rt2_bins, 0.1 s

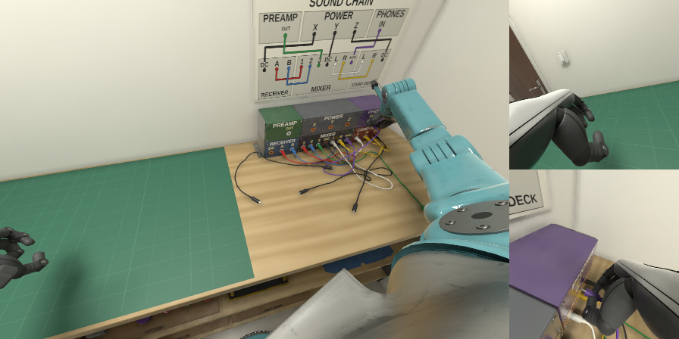R 442 -798 92, 45 -1 -89, -37 -91 -17, 1, tips 18 35 106, 19 56 108, 6 46 61. L 525 242 119, 38 -28 -88, -90 -32 -29, 12, tips 17 -28 107, 17 -66 108, 6 -44 74. Base. Head -33 45. Camera 150 -44 510, 59 -39 -71, -55 -84 0

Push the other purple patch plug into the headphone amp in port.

0 129 128 128 128 128 128 255 128 128 128 128 128 128 128 128 128 128 128 128 128 128 128 224 128 128 128 128 128 128 128 128 128 128 128 128 128 128
